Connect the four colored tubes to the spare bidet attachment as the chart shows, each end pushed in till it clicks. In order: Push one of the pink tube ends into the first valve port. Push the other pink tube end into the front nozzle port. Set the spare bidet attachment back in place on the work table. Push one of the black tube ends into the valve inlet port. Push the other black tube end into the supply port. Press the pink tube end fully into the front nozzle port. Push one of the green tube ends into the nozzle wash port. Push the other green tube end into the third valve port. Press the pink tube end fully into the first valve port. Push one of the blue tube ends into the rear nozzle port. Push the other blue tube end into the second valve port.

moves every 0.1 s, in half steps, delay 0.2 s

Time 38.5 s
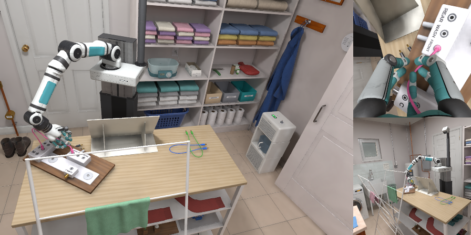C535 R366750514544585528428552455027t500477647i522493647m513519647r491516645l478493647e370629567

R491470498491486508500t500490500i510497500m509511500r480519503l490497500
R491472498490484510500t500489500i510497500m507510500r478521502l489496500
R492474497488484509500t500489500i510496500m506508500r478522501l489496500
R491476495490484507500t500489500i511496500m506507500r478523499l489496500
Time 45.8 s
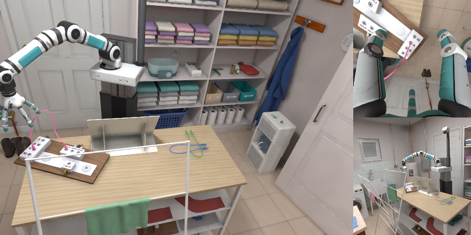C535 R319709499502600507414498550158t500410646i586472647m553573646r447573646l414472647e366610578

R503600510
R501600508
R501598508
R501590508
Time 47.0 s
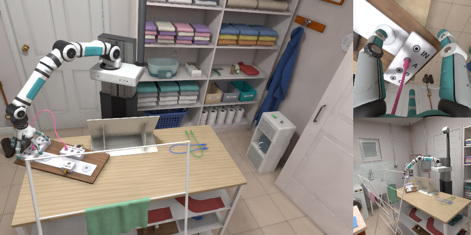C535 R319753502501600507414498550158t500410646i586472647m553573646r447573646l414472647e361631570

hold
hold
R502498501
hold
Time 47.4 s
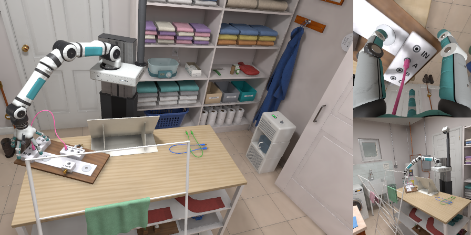C535 R320753502501600507414498550158t500410646i586472647m553573646r447573646l414472647e361631570

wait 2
R500516503
R502532504
R502538504
R500530503
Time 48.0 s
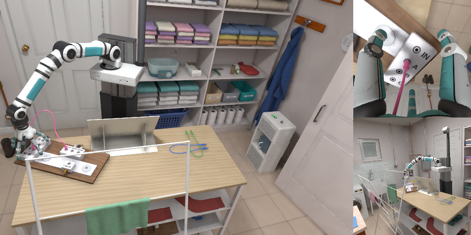C535 R320756502501600507414498550158t500410646i586472647m553573646r447573646l414472647e361634570

R502526504
R500518503
R500510503
hold
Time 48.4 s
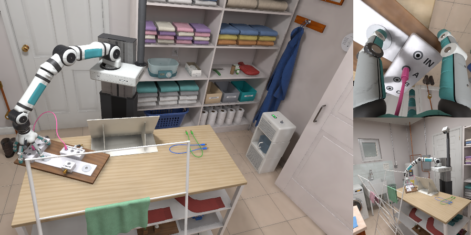C535 R320762503501600507414498550158t500410646i586472647m553573646r447573646l414472647e360638569

hold
Rt500502500i498501500m499498500r501498500l502501500
Rt500506500i495502500m497495500r503496500l501500500
Rr503496500
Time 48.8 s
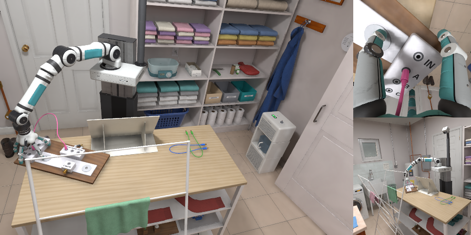C535 R320763503501600507414498550158t500410646i585472647m552572646r447572647l414472647e360639569

Rt500504500i496501500m497496500r503496500
Rt500503500i496501500m497496500r503496500
Rt500503500i496501500m497496500r503496500
Ri496501500m497496500r503497500
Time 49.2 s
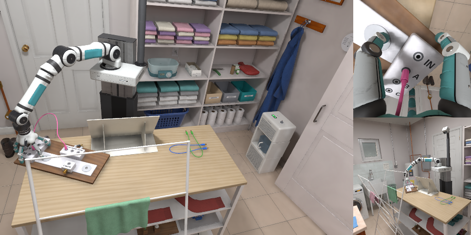C535 R320763503501600507414498550149t500417647i579474647m548566647r451566647l415472647e360638569

Rt500503500i496501500m497496500r503497500
Ri496501500m497496500r503497500
Rt500503500i496501500m497496500r502496500
Rt500502500i496501500m497496500r502496500
Rt500503500i496501500m497496500r502496500
Ri496501500m497496500r503497500
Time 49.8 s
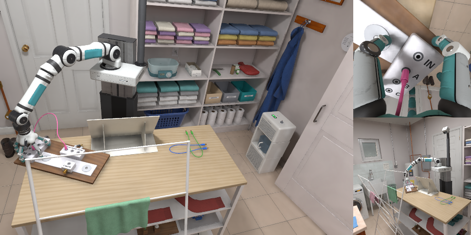C535 R320763503501600507414498550133t500422647i571477647m543559647r456560647l415472647e360638569

Rt500503500i496501500m497496500r503497500
Rt500503500i496502500m497496500r503496500
Rt500503500i501500500m497496500r503496500
Rt500503500i501500500m497496500r503496500
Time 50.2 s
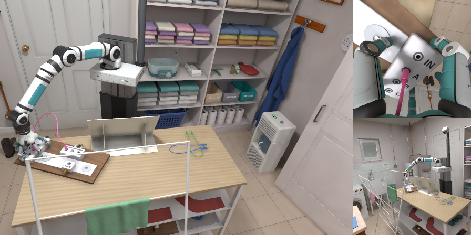C535 R320763503501600506414498550124t500426647i568478647m539554647r460556647l415472647e360638569

Rt500503500m497496500r499500500
Rt500503500m497496500r499501500
Rm497496500l500501500
Rt500502500m497496500
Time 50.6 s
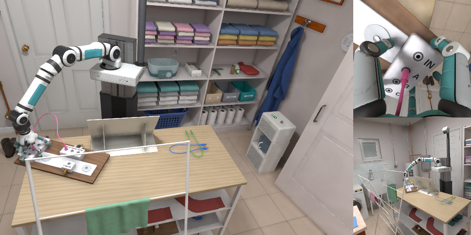C535 R320763503501600507414498550117t500430647i569477647m536549647r460555647l415471647e360638569

Rt500502500m497496500
Rt500502500m497496500
Rt500502500m497496500
Rm497496500
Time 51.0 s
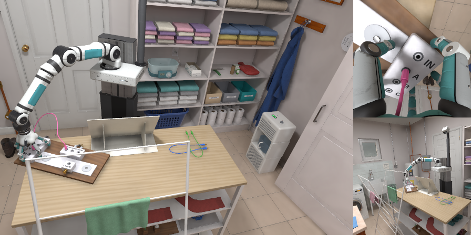C535 R320763503501600506414498550111t500432647i569478647m532545647r460555647l415472646e360638569

Rt500502500m497496500
Rm497496500
Rm497496500
Rt500501500m497496500
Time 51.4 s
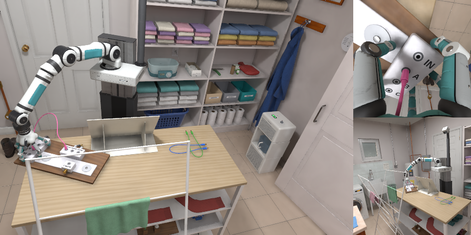C535 R320763503501600506414498550106t500434647i569478647m529540647r460555647l415472646e360638569

Rt500501500m497496500
Rt500501500m497496500
Rt500502500m497496500
Rm497496500
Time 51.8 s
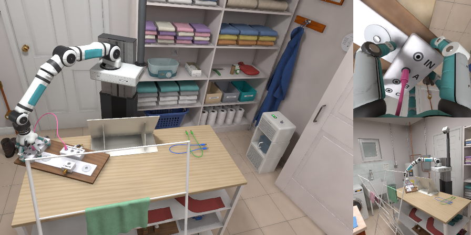C535 R320763503501600507414498550101t500435647i569478647m525535647r460555647l415472646e360638569

Rm497496500
Rt500501500m500500499
Rt500501500m500501500
Rt500501500
Rt500501500
Rt500501500m500499500
hold
Rt500497500
